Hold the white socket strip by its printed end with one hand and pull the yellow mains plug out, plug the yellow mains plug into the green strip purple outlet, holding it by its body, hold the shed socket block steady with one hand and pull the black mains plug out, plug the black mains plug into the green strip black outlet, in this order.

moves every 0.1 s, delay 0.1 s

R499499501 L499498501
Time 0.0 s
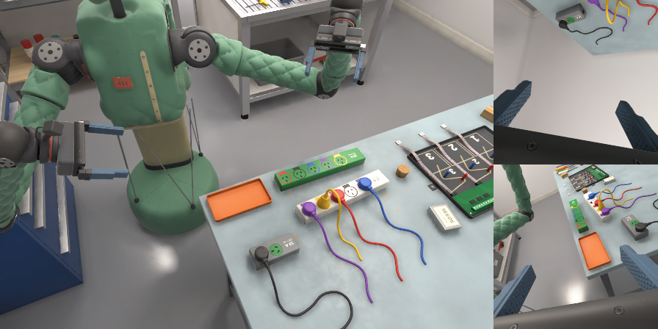C550 R430632371584544532529514405110e307704375 L552617422476549416595494469110e580697529

R503501501 L500501500501501499500
R511504502499501501492 L502506499503502497496
R524509503499501502500 L506514496506503495500
R537515504498502504487 L511523493510505492492
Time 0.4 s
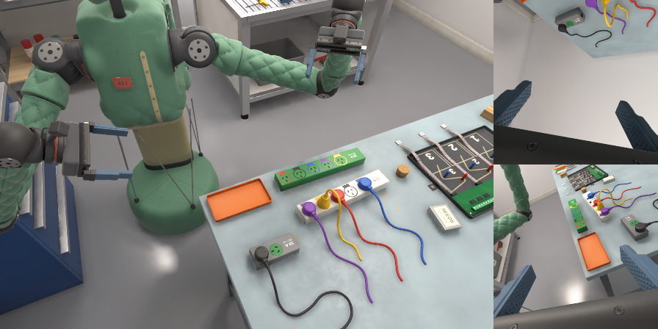C550 R435634372583546531528514405102e311704374 L554620421476554419594492467106e580696530

R545519504498502505500 L515531490513507489500
R548519505497502505494 L517535489515508487496
R549520505497502505500e537498495 L518536489516508487500
R549521505497503505494e538498496 L518536490516508487496
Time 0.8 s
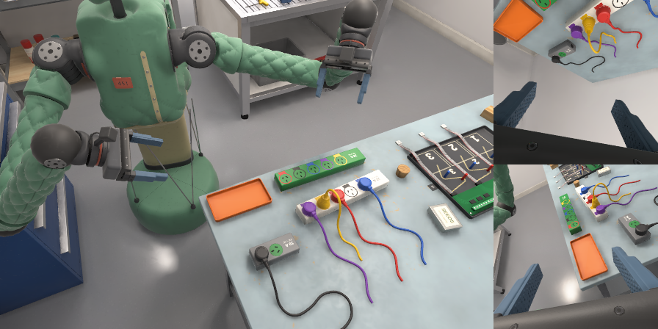C550 R455643373580553527524512404091e323702372 L561635416478573435588485454098e582687535

R549521505497503505500e538497497 L519536490516508486500
R549520505497503504495e538495498 L519536489516508486497
R542516505497502504500e535497499 L516529492514506488500
R528511503e525496499 L511519495510504492500
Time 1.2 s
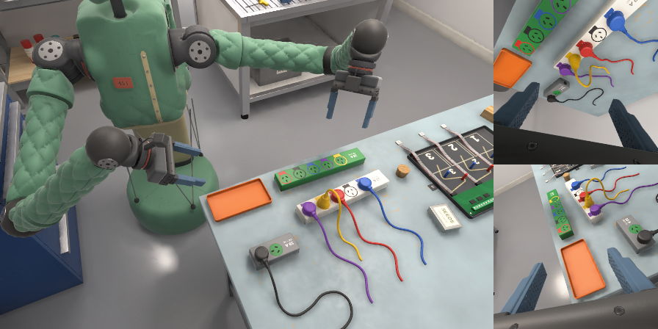C550 R476652375577559522520510403080e338700371 L569650411487589456579482441091e585670540

R518506502499501501500e516498500 L506511497506503495500
R515505502499501501500e515498500 L505509498505503495500e502473504
R515505503499501502500e517499501 L505511499505503495500e501462508
R516506502499501502494 L506512499505503496496e500439516
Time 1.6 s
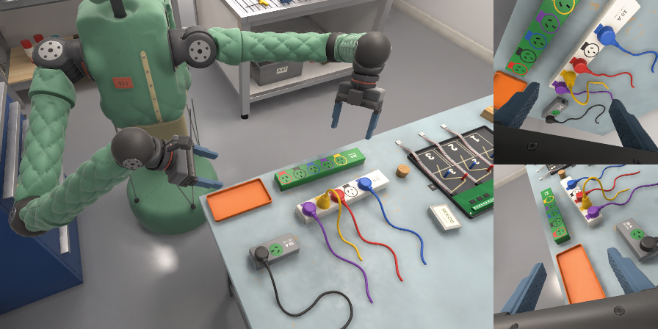C550 R483655376576562521519510402080e343699370 L572655409492593464575482436091e586659542

R519507503499501502500 L508512499506503495500e494411520
R521509503498501502500 L509513498506503494500e490407512
R522508503498501502500 L508514496507503493500e489420498
R524509503499501502494 L509515495507504493496e489435487
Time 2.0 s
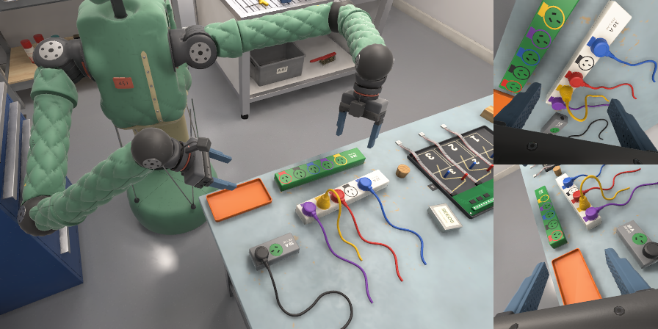C550 R492659377574564519518508402074e350698371 L576661408498596473570482431087e583626548

R529512502499502503500 L512520494509505492500e487436477
R537515504498502504500 L515525493512506491500e482428465
R541516504497502504494 L516527493514507489496e480433452
R546519505497502504500 L518529493516509487500e482448444
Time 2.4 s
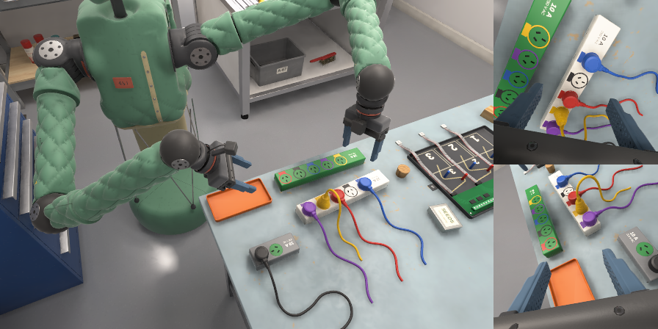C550 R507665378571569516515507401062e362695372 L583672405509599490562486423079e576598536

R548519504497503504495 L519529494516509486497
R550519505497503505500 L519529495515508486500
R549520506497503505493 L518529497514507487500
R548522506497503505500 L517528499512507489500
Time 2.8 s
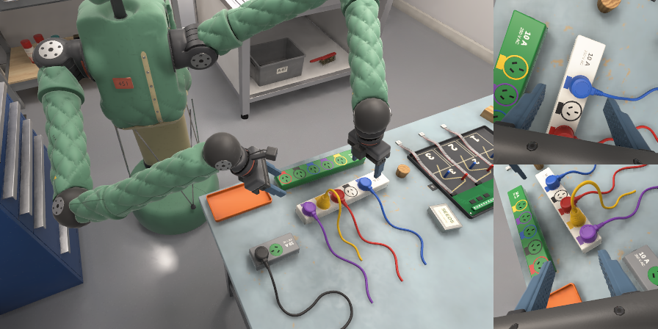C550 R528674379566574511511504401050e379690375 L591686402528595510550494414076e570586515

R546523504496503505500 L514524501510505492500
R545526504497502505500 L509517503507504494500
R538525504497502504500e538498519 L505509503504502496500
R525520503498502502500 L501502502
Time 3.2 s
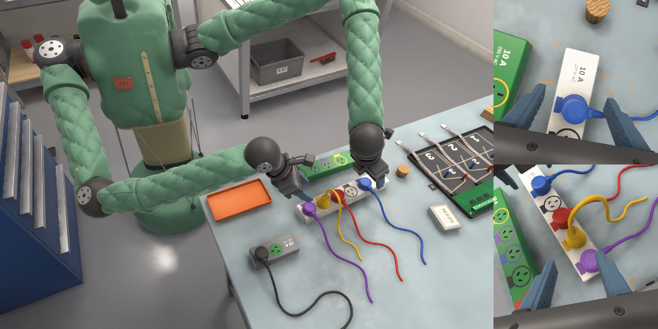C550 R547686381561579506508501400050e395686381 L596694402537591519545500411076e568585506

R513513502499501501497
R503505500499501500497
R500500500499500500497
hold
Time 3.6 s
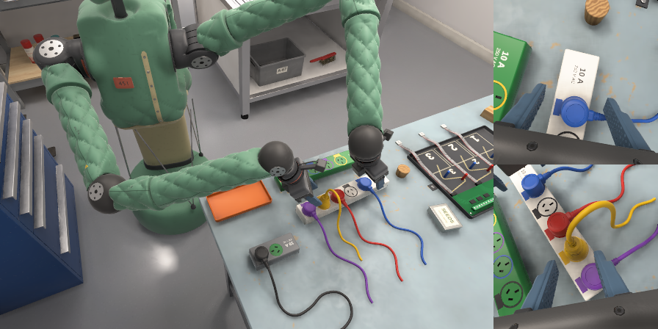C550 R550689381560580504507500400047e398687383 L596694402537591519545500411076e568585505

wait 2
R499498501
hold
R499498501
hold
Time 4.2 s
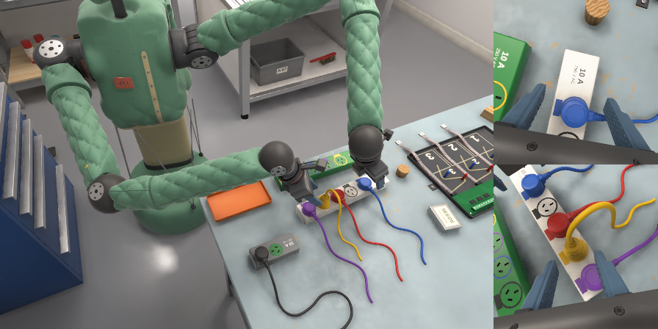C550 R551690381560580504507500400047e398687383 L596695402537591519545500411076e568585505

hold
hold
R498497502 L498496502
R498496502
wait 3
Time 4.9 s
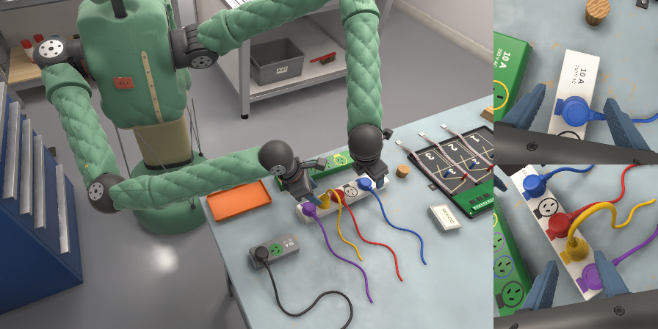C550 R550689381560580504507500400047e398686383 L596694403537591519545500411076e568584505

R503504501 L502504502500501499500
R508511501500501500500 L505512504
R513517502 L509520505
R516520502 L510523506
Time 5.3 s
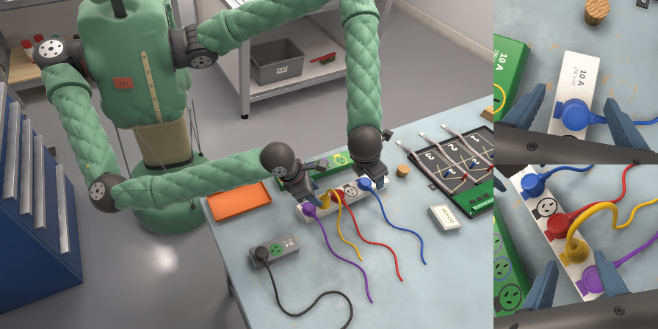C550 R553692381560580504506500400047e400688385 L597698403538591519544500410076e569587505

R512516501 L508518505
R508511501 L505512504
R502503501500500499500 L501504502500500500500
R500500501
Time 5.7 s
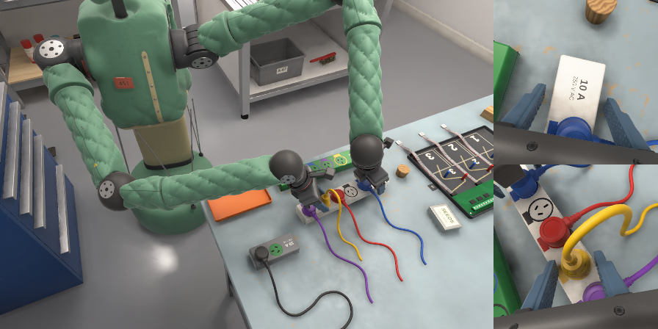C550 R558699382560580504506500400047e403689387 L601706405538591519544500410076e571590504

hold
R499498501500500500460 L499498501500500500460
R499498501500500500460 L499498501500500500460
R499498501500500500460 L499498501500500500460
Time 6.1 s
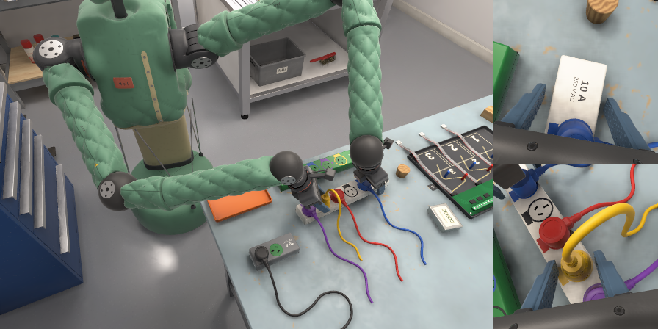C550 R558699382560580504507500400045e403689387 L601706405538591519544500410076e571590504

R499498501500500500463 L499497501500500500460
L499497501500500500490
L499497501500500500490
L499497501500500500490
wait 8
R498496500 L498501501
R498495500 L498506501
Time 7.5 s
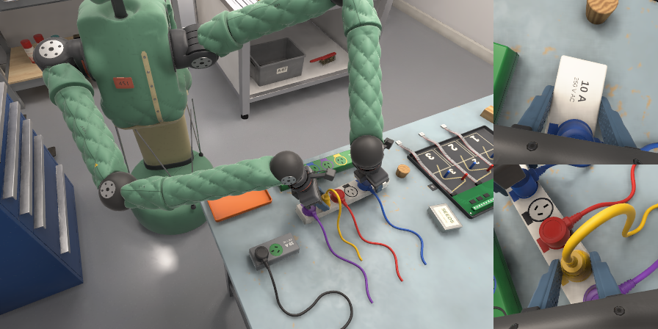C550 R558699382560580504506500400036e403689387 L601706405538591519544500410055e571590504

R499493501497500500500 L499510501
R500492502496500499500 L499514502
R500491501502500499500 L500515502
R500492500507500499500
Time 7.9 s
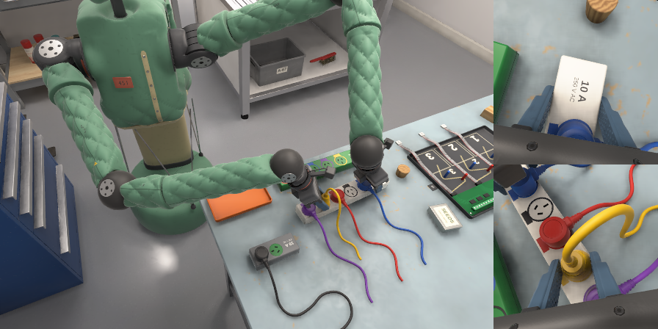C550 R558699382559580502506497400036e404688387 L601706405538591518544500410055e571590503

R500493501502500499500
R500493503495500499500
R500492502499499499500
R500492500506499499500
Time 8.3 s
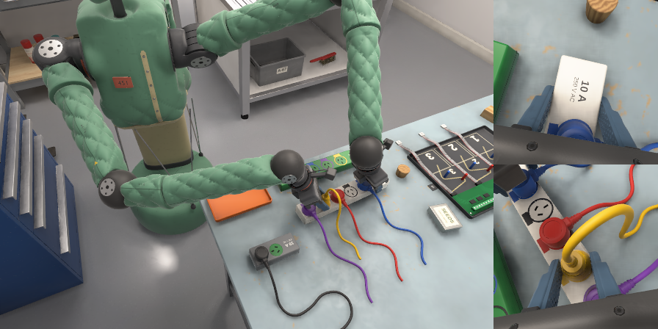C550 R558698382559581502506498400036e404687387 L601706404538590519544500410055e571590502

R500494501502500498500
R499493503494500498500
R499492503498500499500
R499492501506500499500
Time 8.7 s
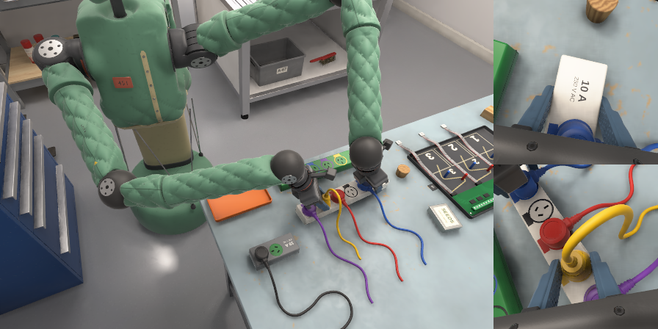C550 R558698381559580502507497400036e404687387 L601706404538590519544500410055e571590502

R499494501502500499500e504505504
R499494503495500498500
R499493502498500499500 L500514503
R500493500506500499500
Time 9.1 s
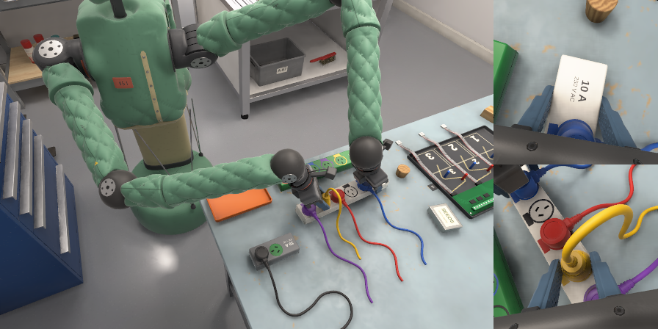C550 R558698382560580502506497400036e404688387 L601706404538590519544500410055e571590503

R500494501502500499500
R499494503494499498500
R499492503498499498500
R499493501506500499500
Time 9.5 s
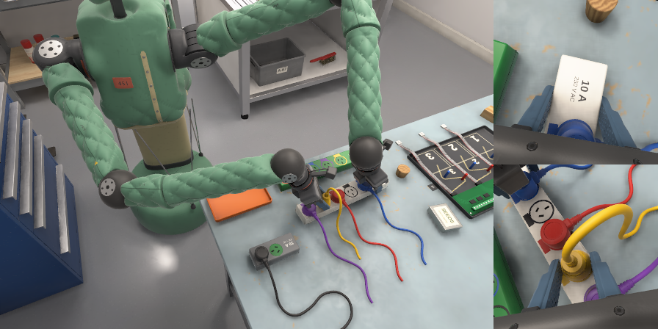C550 R558697382560580501507497400036e404688387 L601706404538590519544500410055e571590503

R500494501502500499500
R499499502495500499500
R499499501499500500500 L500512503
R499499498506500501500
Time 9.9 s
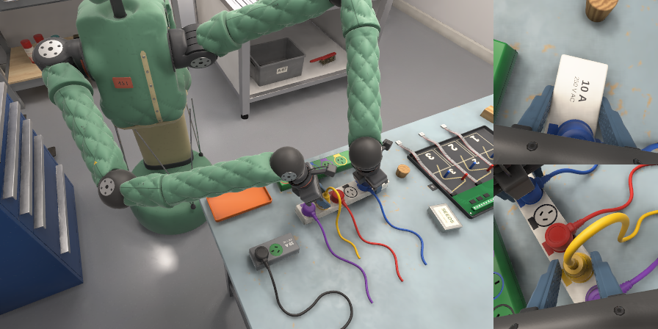C550 R558696382561580502506498400037e404687387 L601706404539590519544500410055e571590502

R499498499504500501500
R499498500498500500500 L500512503
R499498501496500499500
hold
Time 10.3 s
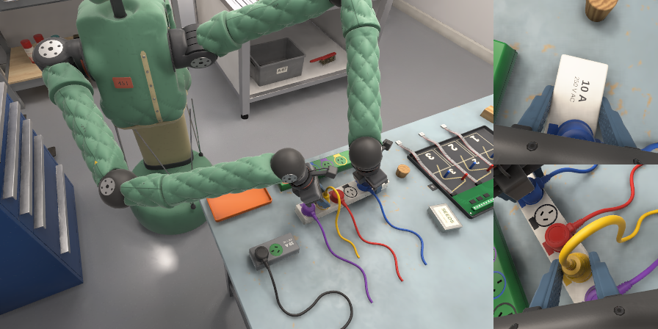C550 R558695382560580506507502400034e404687387 L601706404539590519544500410055e571590502

hold
R499499501499500500514
hold
hold
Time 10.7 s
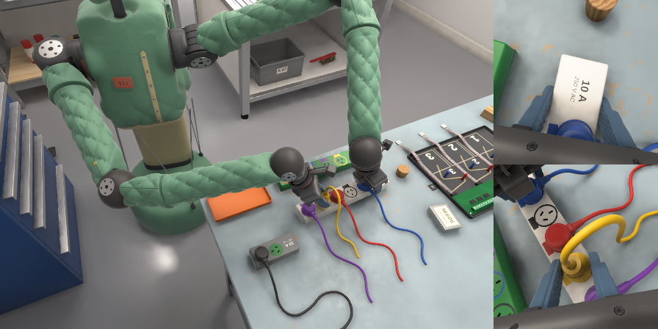C550 R558695382560580505507501400038e404687387 L601706404539590519544500410055e571590502

hold
hold
R499501500
R499503500500501500500
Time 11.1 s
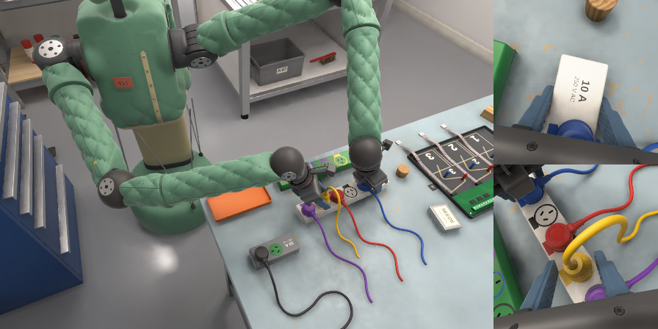C550 R558695382560580504507500400048e404687387 L601706404539590519544500410055e571590502

R499505500499501500500
R498504500499501500500
R498502500
R499500500
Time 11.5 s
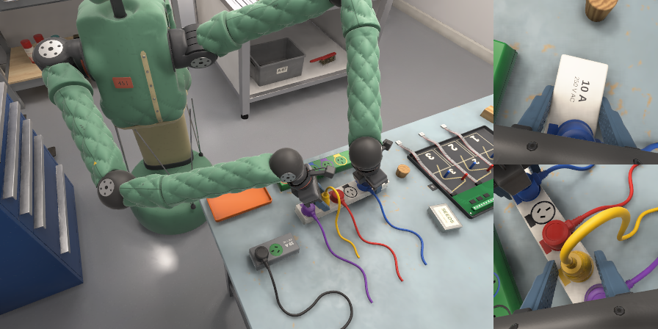C550 R557698382560580503505499400048e403688387 L601706404539590519544500410055e571590502

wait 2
R499497500
R499496500501500501460
R499497500501500501460
R499498500500500500460
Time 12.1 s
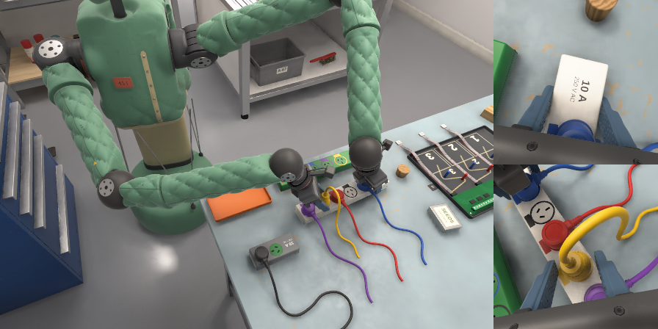C550 R558697382559580503505500400037e404688387 L601706404539590519544500410055e571590502

R499499500
hold
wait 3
R499497501497500500500
R499496502496500500500
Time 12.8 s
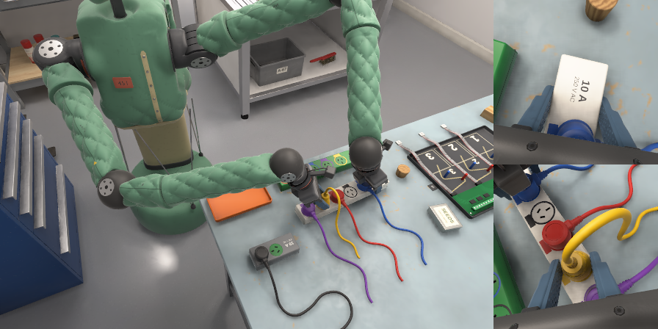C550 R558697382560580503506500400036e404688387 L601707404538590519544500410055e571590502

R499494500501500500500
R499493499508500500500
R499493499505500500500
R499494501498500499500
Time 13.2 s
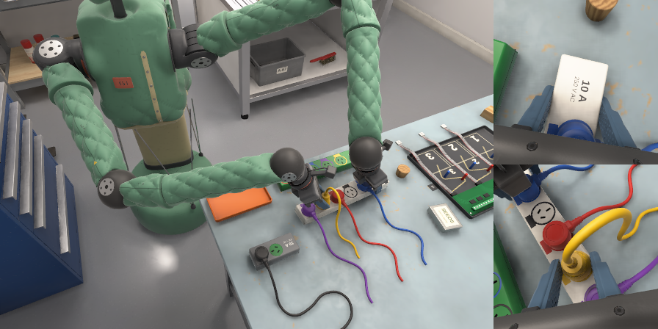C550 R558696381559580507506504400036e404687387 L601707404538590519544500410055e571590502

R499495502496500499500
hold
hold
R499491501 L500507503
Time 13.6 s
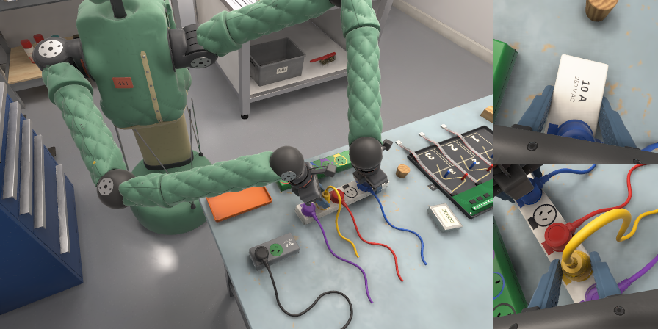C550 R558695381560580504506500400036e404687387 L601707404538590519544500410055e571590502

R499483501 L500503503500500500521
R499484501 L500500503
R499493501499500500500 L500497503
R498500501 L499495503
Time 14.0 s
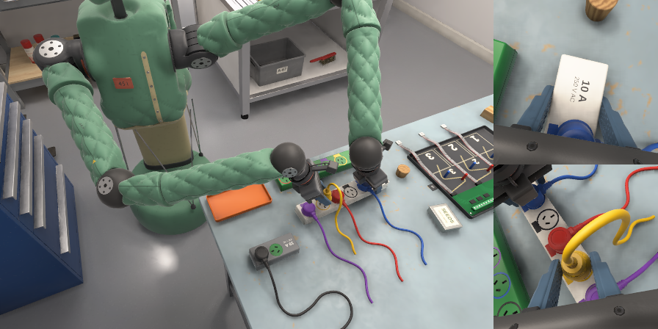C550 R558691381560580504506501400036e404684386 L601707404538590519544500410075e571590503

R497500501 L497492502
R498488503 L495487500
R500473508e512490505 L494480498
R503465518500501500500 L491466495499500502500
